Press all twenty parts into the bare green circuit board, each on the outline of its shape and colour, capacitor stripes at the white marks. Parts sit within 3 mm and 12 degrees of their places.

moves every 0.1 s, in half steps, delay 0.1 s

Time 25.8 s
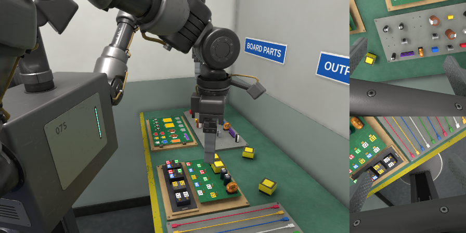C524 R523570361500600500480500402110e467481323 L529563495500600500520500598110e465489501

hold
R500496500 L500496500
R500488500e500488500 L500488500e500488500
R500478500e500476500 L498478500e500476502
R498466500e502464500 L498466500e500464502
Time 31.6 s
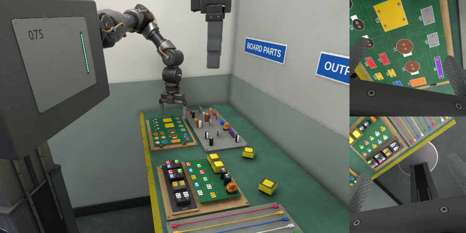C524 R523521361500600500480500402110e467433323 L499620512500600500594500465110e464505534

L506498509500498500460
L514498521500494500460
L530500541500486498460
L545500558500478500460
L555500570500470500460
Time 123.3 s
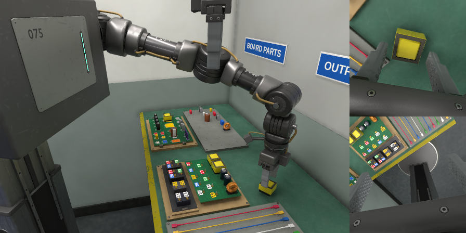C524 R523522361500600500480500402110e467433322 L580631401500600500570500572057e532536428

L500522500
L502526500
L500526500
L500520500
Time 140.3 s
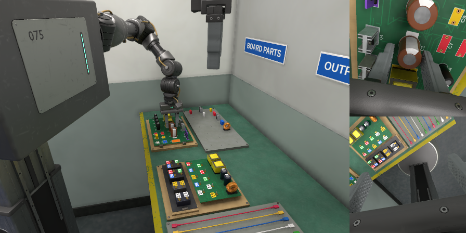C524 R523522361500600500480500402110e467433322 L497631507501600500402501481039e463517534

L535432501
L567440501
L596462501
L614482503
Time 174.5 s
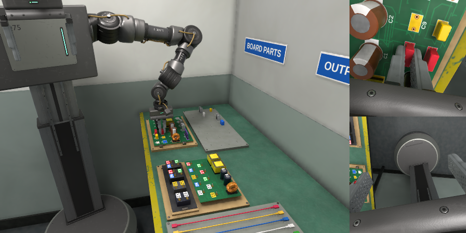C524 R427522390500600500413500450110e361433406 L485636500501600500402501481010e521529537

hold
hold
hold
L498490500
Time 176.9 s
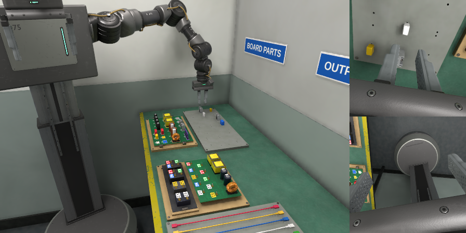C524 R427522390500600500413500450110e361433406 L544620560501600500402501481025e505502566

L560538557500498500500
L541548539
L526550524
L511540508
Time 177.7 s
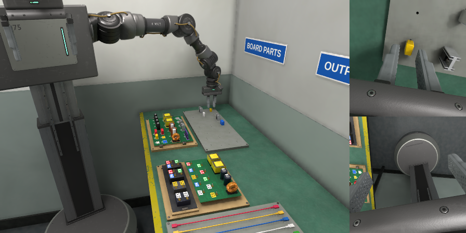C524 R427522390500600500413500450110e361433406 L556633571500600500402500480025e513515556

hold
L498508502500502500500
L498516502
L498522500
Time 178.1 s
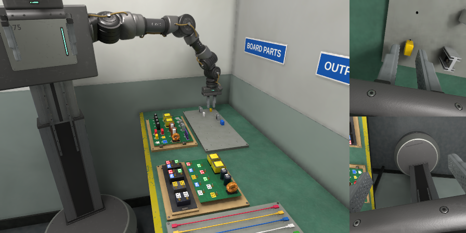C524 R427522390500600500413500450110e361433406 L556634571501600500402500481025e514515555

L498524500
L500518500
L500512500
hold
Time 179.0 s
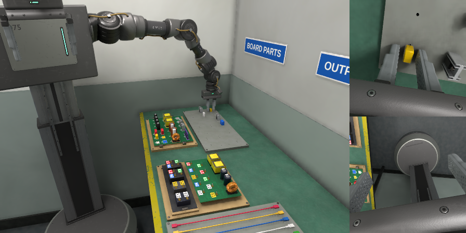C524 R427522390500600500413500450110e361433406 L556638571500600500402500481025e515519552

hold
hold
hold
L500492500
L500482500
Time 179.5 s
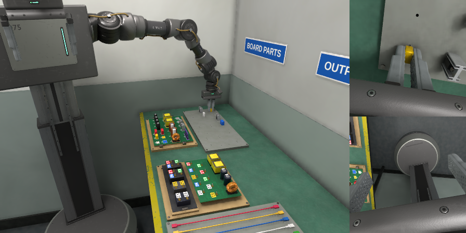C524 R427522390500600500413500450110e361433406 L556638571500600500402500481010e515519552

L497462495
Re500500498 L488434487e479440541
L470410469
L445400442
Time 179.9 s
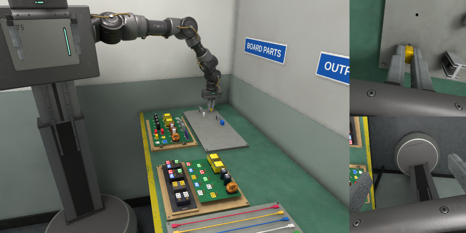C524 R429522391499600500413499450110e361433406 L556636571499600500402499481010e514515555

L424432421
L421456415
L425478415
L433496419
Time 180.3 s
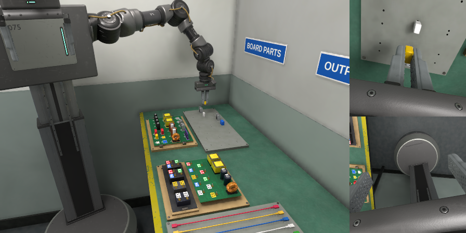C524 R424522388501600500413501450110e360433405 L540619554502600500402502481010e505498565

L435504419e495496505
L429502418e500506502
L420496412500500500500e507514493
L418494410e515518485
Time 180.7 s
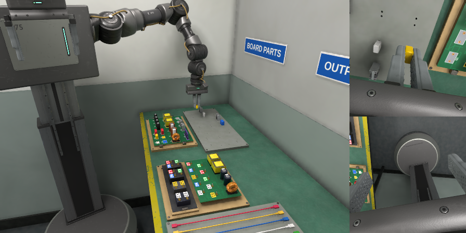C524 R428522390499600500413499450110e361433405 L529620540500600500402500481010e505498566

L420496410e521524478
L426502413e526532471
L429504418e530542463
L429502416
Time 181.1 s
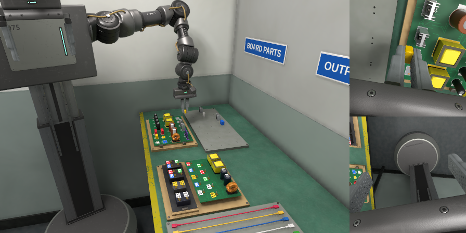C524 R426522389500600500413500450110e361433405 L512619521501600500402501481010e509503562

L425504415
L422508413
L429520418
L438534426
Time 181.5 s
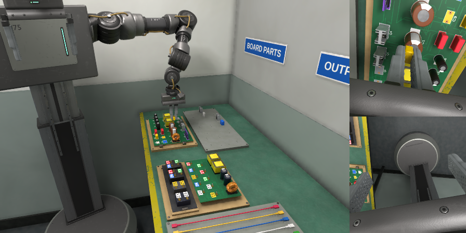C524 R427522390500600500413500450110e361433405 L497620503501600500402501481010e517515550

L452546443
L468552467
L483546484
L493532494
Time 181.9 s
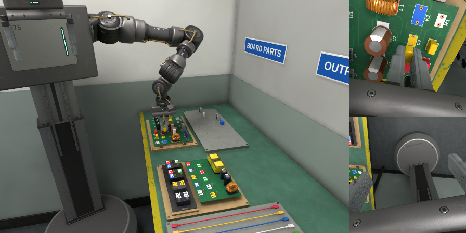C524 R427522390500600500413500450110e361433405 L488629491500600500402500481010e522530533

L498518500
hold
hold
hold
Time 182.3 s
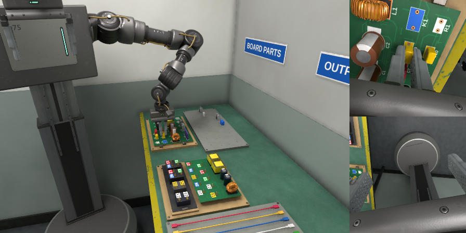C524 R427522390500600500413500450110e361433405 L487633490501600500402501481010e522534532

hold
hold
L498502500
L500506500
L500512500
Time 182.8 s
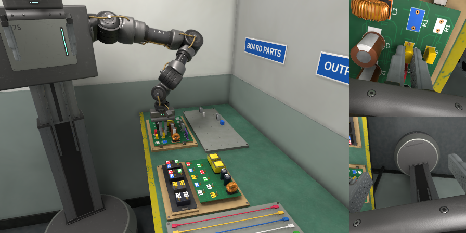C524 R427522390500600500413500450110e361433405 L487634490501600500402501481010e522534532

L500518500
L500526500
L500532500
L500536500
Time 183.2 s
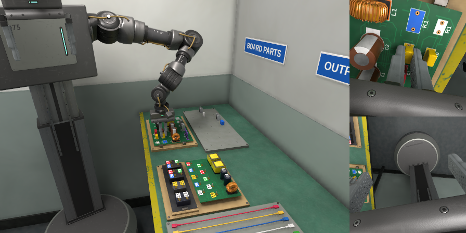C524 R426522390500600500413500450110e361433405 L487635490501600500402501481010e521534532

L500536500
L504504499500500500500
hold
hold
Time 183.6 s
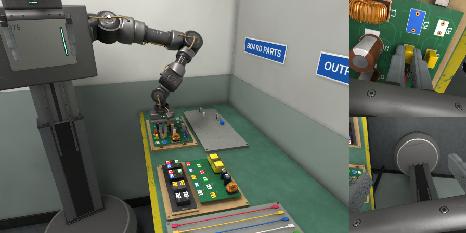C524 R427522390500600500413500450110e361433405 L487636490501600500402501481010e521535532

hold
hold
L504502499
L502500500
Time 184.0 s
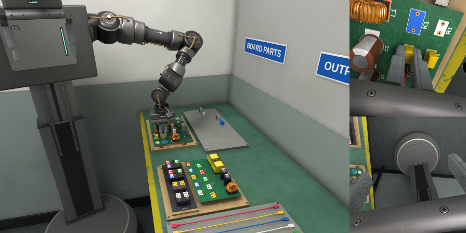C524 R427522390500600500413500450110e361433405 L487636490501600500402501481010e521535532

hold
hold
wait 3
L502500500500500500510
hold
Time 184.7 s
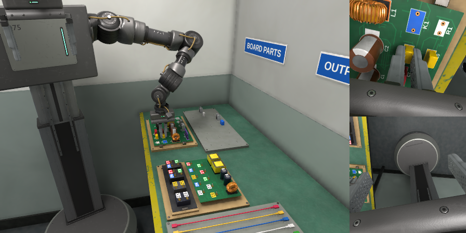C524 R427522390500600500413500450110e361433405 L487636490501600500402501481010e521535532

hold
hold
L500498500
L500488500
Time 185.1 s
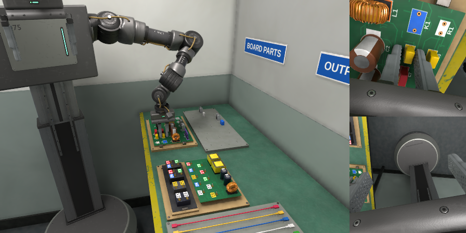C524 R427522390500600500413500450110e361433405 L487636490501600500402501481020e521535532

L500474500
L503450505
L512430513500500498503
L534426535
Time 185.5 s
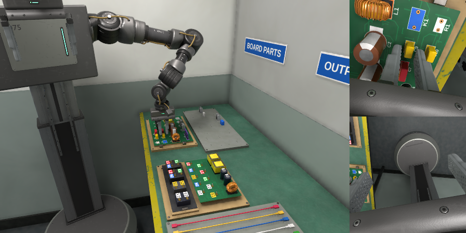C524 R427522390500600500413500450110e361433405 L487631490501600500402501481020e522532533

L553436560500500500500
L568458577
L575478583
L579492585
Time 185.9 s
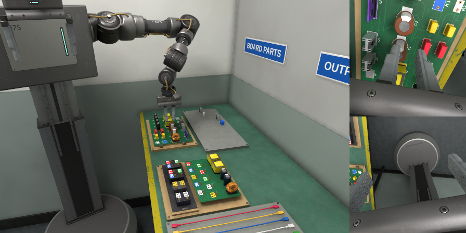C524 R427522390500600500413500450110e361433405 L497618501501600500402501481023e517515549

L580496586
L580498586e464450546
L579500585500500500500e468466538
L579500585
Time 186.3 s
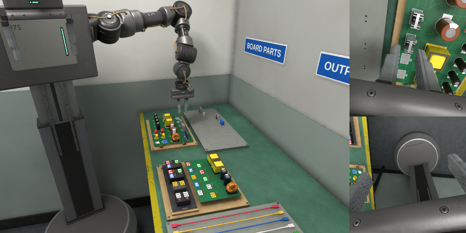C524 R427522390500600500413500450110e361433405 L513617519501600500402501481023e509501561

L579500585
R500500500 L580502586
L579508585
L572524578
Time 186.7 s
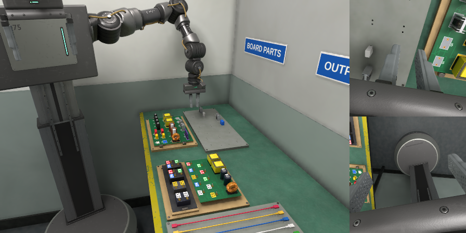C524 R427522390500600500413500450110e361433405 L529617537501600499402501481023e505497565

L562540566500500500500
L543552548
L523554525
L508544510
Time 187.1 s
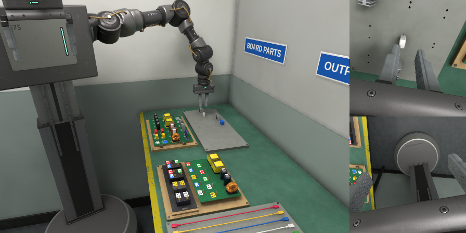C524 R427522390500600500413500450110e361433405 L542624552500600499402500481023e508501562

L502528502
hold
L498504500
hold
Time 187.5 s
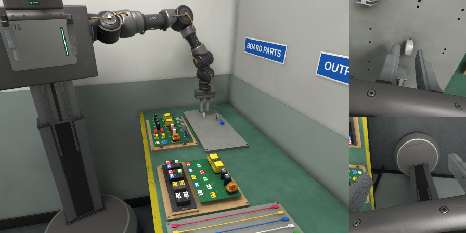C524 R427522390500600500413500450110e361433405 L543631553500600499402500481023e511506559

L500500500
L500500500
L498508500
L496518499502500500500
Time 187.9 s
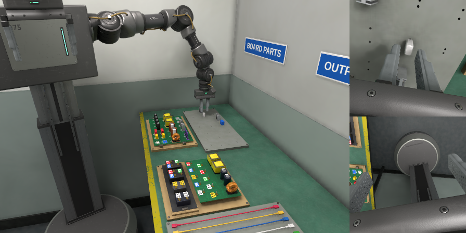C524 R427522390500600500413500450110e361433405 L543631553501600499402501481023e511506559

L498526498
L500528498
L500522500
L500514500
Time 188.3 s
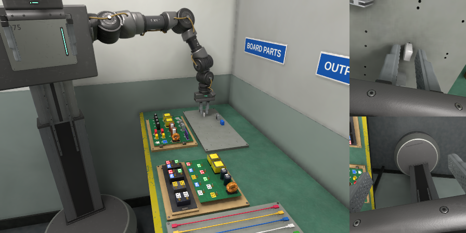C524 R427522390500600500413500450110e361433405 L543636553500600500402500481023e513511556

hold
hold
L498498500500498500477
hold
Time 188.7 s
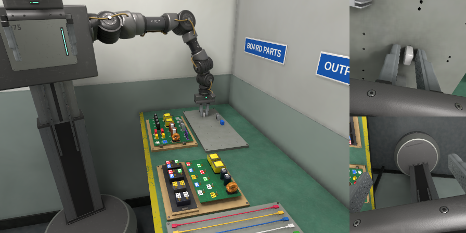C524 R427522390500600500413500450110e361433405 L543637553500600500402500481023e513511556

hold
hold
L500498500
L500490500
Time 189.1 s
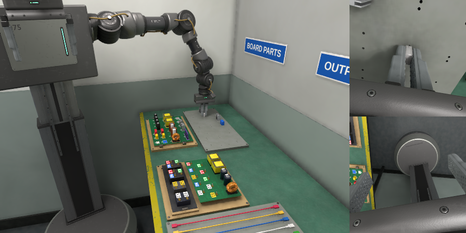C524 R427522390500600500413500450110e361433405 L543637553500600500402500480009e513511556

L498476498
L490452488
L477428473e472450539
L452416445e466448544
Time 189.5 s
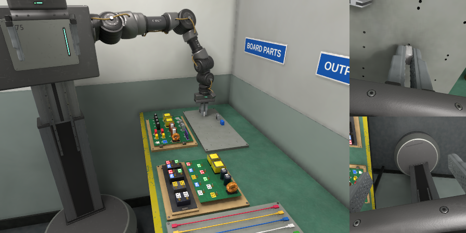C524 R429522391499600500413499450110e361433405 L543635552500600501402500480009e513509557

L429436426
L423458417
L429476416500502502500
L433490417
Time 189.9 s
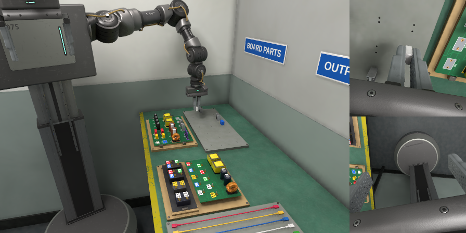C524 R425522389500600500413500450110e361433405 L529621537501600501402501480009e507501563

L431494417
L425492415
L420490412
L422494413
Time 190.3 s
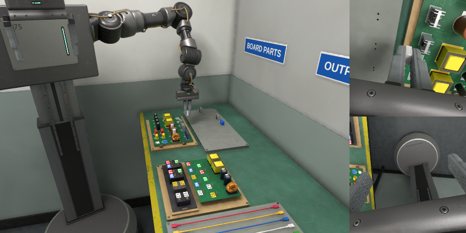C524 R427522390500600500413500450110e361433405 L513620517500600500402500481009e511505559

L426500413
L430504414
L429506416
L425508415
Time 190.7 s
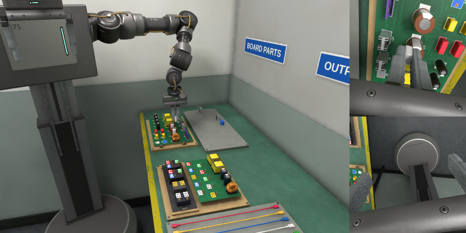C524 R427522390500600500413500450110e361433405 L498620499500600500402500481009e518517546

L425512415
L431520419e523582378
L439532428
L457540448
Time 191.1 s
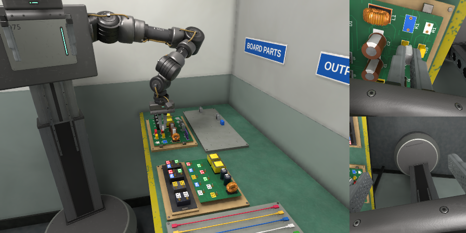C524 R427522390500600500413500450110e361433405 L485623484500600500402500481009e523530529

L473544472
L488536489
L496524497
L500512500
